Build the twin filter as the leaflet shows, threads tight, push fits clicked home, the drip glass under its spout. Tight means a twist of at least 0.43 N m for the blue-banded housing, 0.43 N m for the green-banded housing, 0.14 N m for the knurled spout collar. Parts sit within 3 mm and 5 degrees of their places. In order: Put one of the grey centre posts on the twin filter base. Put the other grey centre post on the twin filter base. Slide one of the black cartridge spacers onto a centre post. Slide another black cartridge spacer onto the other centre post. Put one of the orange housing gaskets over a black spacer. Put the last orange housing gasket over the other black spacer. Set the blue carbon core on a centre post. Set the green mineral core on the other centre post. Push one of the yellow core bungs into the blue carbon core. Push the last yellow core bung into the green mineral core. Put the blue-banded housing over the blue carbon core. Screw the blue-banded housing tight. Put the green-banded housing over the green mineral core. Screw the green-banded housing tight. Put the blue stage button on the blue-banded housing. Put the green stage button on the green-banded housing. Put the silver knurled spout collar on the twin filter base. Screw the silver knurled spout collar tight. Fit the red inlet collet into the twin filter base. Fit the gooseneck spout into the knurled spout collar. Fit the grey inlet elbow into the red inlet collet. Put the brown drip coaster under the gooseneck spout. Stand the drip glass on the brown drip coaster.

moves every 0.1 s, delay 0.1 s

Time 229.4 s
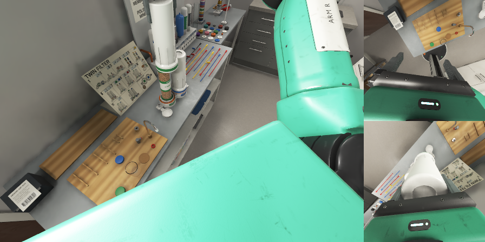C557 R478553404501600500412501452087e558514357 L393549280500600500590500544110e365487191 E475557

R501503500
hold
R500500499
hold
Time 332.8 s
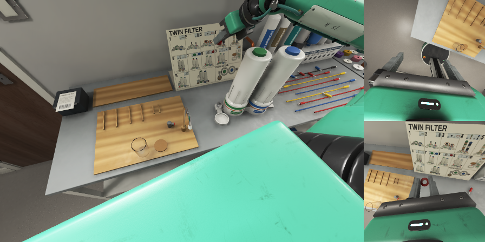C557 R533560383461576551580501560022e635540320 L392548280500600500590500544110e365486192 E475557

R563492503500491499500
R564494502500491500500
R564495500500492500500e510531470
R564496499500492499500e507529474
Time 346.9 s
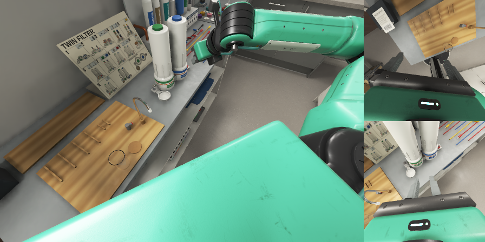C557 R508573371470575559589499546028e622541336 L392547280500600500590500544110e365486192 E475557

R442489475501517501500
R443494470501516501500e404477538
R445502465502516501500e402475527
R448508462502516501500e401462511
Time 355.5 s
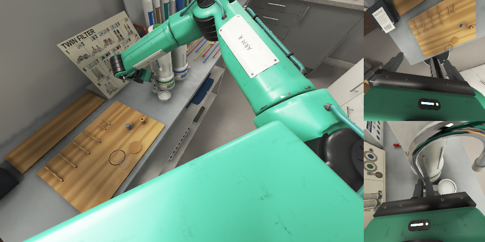C557 R460618400537571560585500447008e521532357 L393547280500600500590500544110e366486191 E475557

hold
R501503500
R501507500
R502509499
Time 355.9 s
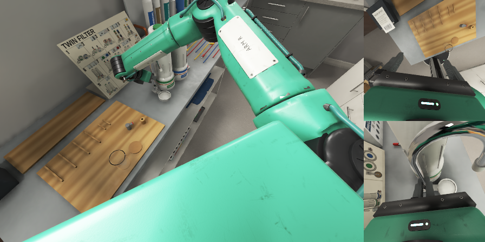C557 R460619400537571560585500447008e520532357 L393547280500600500590500544110e366486191 E475557

R502508499e499512502
R502509500e501516503
R503509502e501516503
R504509502e500513502
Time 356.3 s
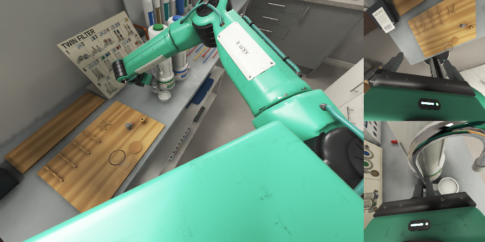C557 R460622400537571560585500447008e520536358 L393548280500600500590500544110e366486191 E475557

R504512503
hold
hold
R503507502
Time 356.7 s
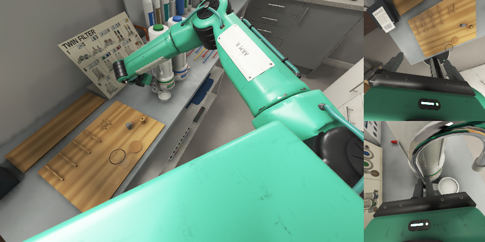C557 R460623401537571560585500447008e521538360 L393548281500600500590500544110e366486193 E475557

R502502501
R502499500
R502496500
R502495500
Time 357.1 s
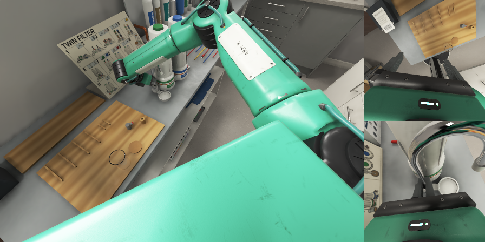C557 R460622400537571560585500447008e521538359 L393547281500600500590500544110e366486192 E475557

hold
hold
hold
R501495500499500500517
hold
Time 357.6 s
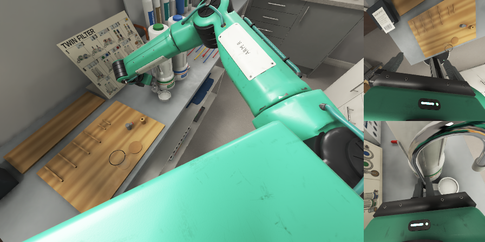C557 R460622400537571560585500447008e522537358 L393547280500600500590500544110e366486191 E475557

hold
R502500499500500499500
R501500499
R498497494
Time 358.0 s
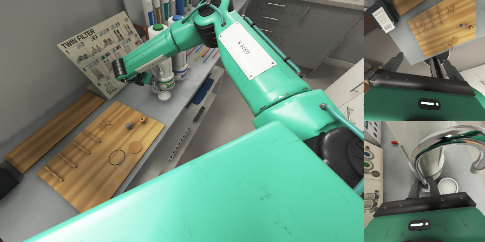C557 R460621400537571560585500447025e521537358 L393547280500600500590500544110e366486191 E475557

R493493487500498500500
R486489476499490501500
R479489465499480501500
R474494456498467501500
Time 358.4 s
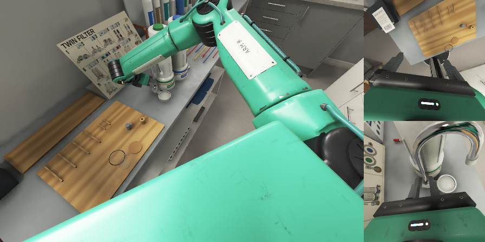C557 R456619395534571562588499452025e520535357 L393547280500600500590500544110e366486191 E475557

R471501449497457501500e507483499
R471504447496452501500e511484500
R473505446496451500511e514489502
R474504446497451499500e513493502
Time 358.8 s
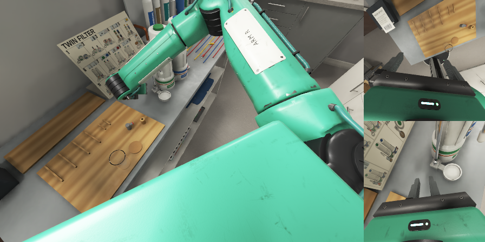C557 R446619377502573568600500498025e524527357 L393547280500600500590500544110e366486191 E475557

R474503445497451499500e510493501
R475503443497451498500e507493500
R476503442497452497500
R479503443498456497500e503503502
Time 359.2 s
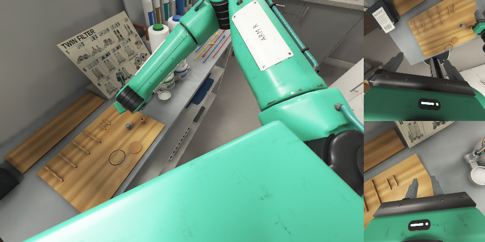C557 R434621351456577546571499570036e527524357 L393548280500600500590500544110e366486191 E475557

R481502448498461498500
R487502462498472499500
R491500476499484500500
R496500489500493500500
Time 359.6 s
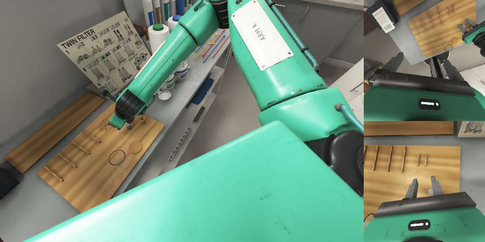C557 R426622330441579515525500597036e526523357 L393547280500600500590500544110e366486191 E475557

R500499496
hold
hold
B501499500
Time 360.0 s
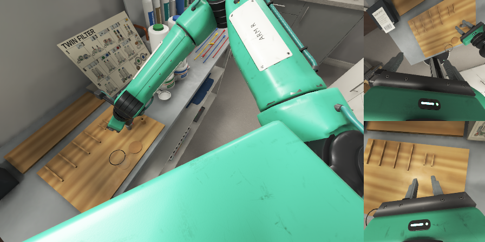C557 R425622328440579512518499598036e525523357 L393548280500600500590500544110e366486192 E475557

B505492500
B512480499
B521467499
B528458499
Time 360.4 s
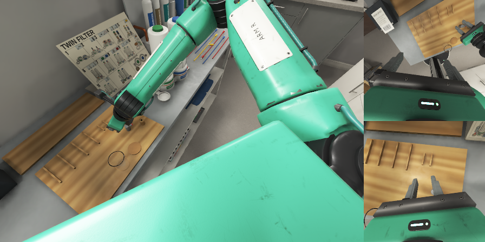C557 R425622328440579512518499598036e526523358 L393548281501600501590499544110e367486194 E475557

B530453499
B529455499
B524462499
B517474500
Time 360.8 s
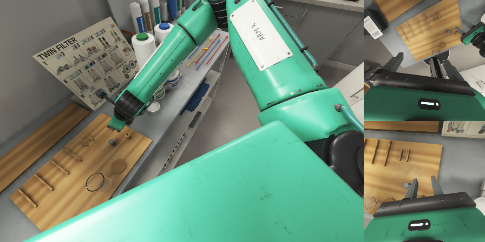C557 R425622328440579511519500598036e526523358 L393548281500600500590500544110e367485193 E475557

B507488500
hold
hold
hold
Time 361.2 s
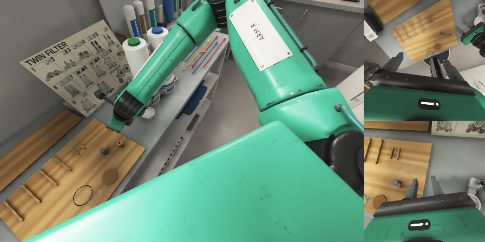C557 R425622327440579511518500598036e524523355 L393547280500600500590500544110e365486190 E475557

hold
hold
hold
hold
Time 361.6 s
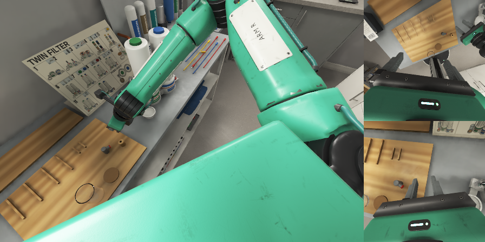C557 R425622328440579512519500598036e525523356 L393548280500600500590500544110e366486192 E475557

hold
hold
hold
E506498
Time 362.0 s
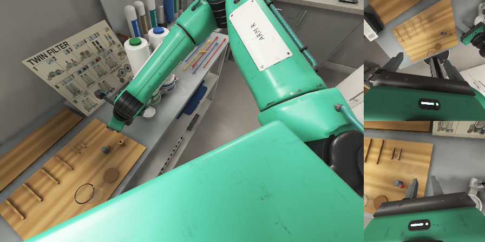C557 R425622328440579512519500598036e525523357 L393548280500600500590500544110e366486192 E475557

E529493
E562486
E595478
E618473
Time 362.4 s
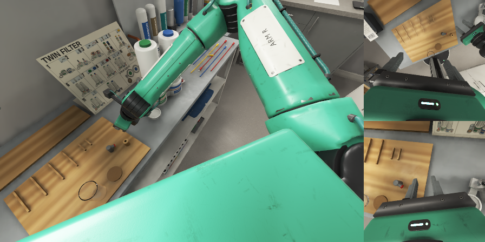C556 R434622334442579517528500596036e536523353 L398548290500600500594500535110e362486204 E480555

E623472
E609475
E578482
hold
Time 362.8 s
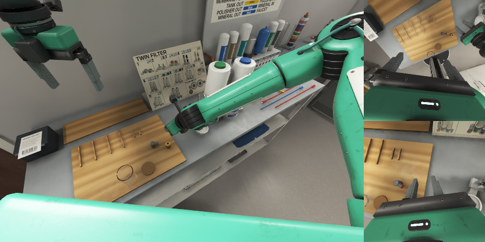C549 R489624350457579543570500572036e588525319 L436550328500600500599500487110e364488269 E508549

hold
hold
hold
hold
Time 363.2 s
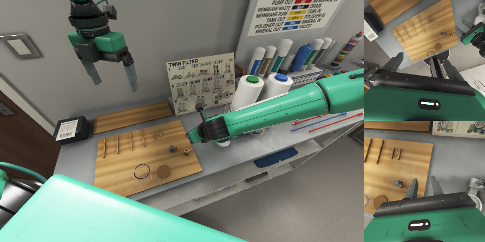C547 R507625349463579549580500560036e600526304 L451551336500600500596500472110e372489288 E517547

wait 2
Re505508500
Re515523499
Re520535498
Re523541496
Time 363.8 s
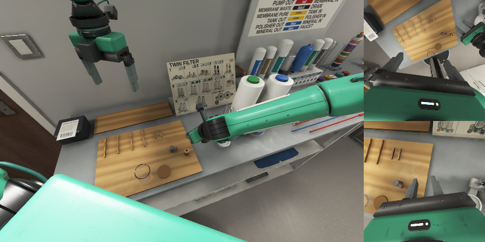C547 R507625349464579549580500560036e603530303 L451551336500600500596500472110e372489288 E517547

Re521543495
R501500498e518543494
Re515545493 Le500500502
R501500499e512546492
